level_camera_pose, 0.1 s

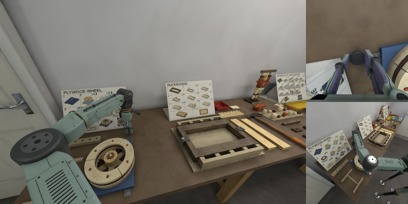R -157 491 513, 0 100 0, 2 0 -100, 39. Base. Camera 534, 0 49 87, 100 0 0
R461623378500600500502500400039 B500500500

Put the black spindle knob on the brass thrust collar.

R460611376500600500510500401029
